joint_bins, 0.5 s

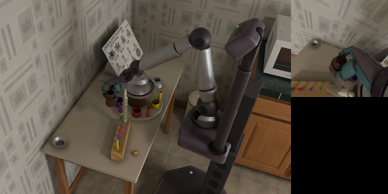R joints 12 20 24 110 1 12 11, 554 130 254, 0 26 -97, 100 3 1, 46, tips 15 16 124, 24 77 125, 6 77 125, -10 43 56, -22 42 50. Torso joints 679. Base. Camera -117 1192 1398, 30 -68 -67, -89 -46 7

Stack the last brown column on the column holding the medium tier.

230 113 175 127 177 160 52 84 128 128 128 128 128 128 128 128 128 128 128 128 128 128 128 128 128 128 128
